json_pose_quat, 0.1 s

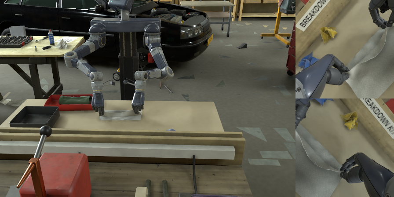R 607 -110 859, -20 -5 -98, 96 20 -21, 0, tips 16 40 125, 23 53 125, 7 52 127, -10 43 56, -22 42 51. L 592 120 862, -20 4 -98, -96 21 20, 0, tips 16 -41 124, 24 -50 126, 6 -47 125, -10 -43 56, -22 -42 51. Base. Camera 2259 274 1744, -90 -4 -43, -4 100 -1
{"right": {"position": [0.607, -0.110, 0.859], "rotation": [0.062, -0.628, -0.772, 0.083], "gripper": 0.000, "thumb": [0.016, 0.040, 0.125], "index": [0.023, 0.053, 0.125], "middle": [0.007, 0.052, 0.127], "ring": [-0.010, 0.043, 0.056], "little": [-0.022, 0.042, 0.051]}, "left": {"position": [0.592, 0.120, 0.862], "rotation": [0.064, 0.623, -0.775, -0.080], "gripper": 0.000, "thumb": [0.016, -0.041, 0.124], "index": [0.024, -0.050, 0.126], "middle": [0.006, -0.047, 0.125], "ring": [-0.010, -0.043, 0.056], "little": [-0.022, -0.042, 0.051]}, "base": [0.000, 0.000, 0.000]}

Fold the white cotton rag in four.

{"right": {"position": [0.597, -0.110, 0.859], "rotation": [0.067, -0.627, -0.772, 0.083], "thumb": [0.018, 0.068, 0.112], "index": [0.021, 0.042, 0.120], "middle": [0.005, 0.036, 0.118], "little": [-0.021, 0.042, 0.051]}, "left": {"position": [0.582, 0.121, 0.861], "rotation": [0.066, 0.623, -0.775, -0.081], "thumb": [0.019, -0.067, 0.112], "index": [0.019, -0.035, 0.119], "middle": [0.005, -0.035, 0.118], "little": [-0.021, -0.041, 0.051]}, "base": [0.009, 0.001, -0.002]}
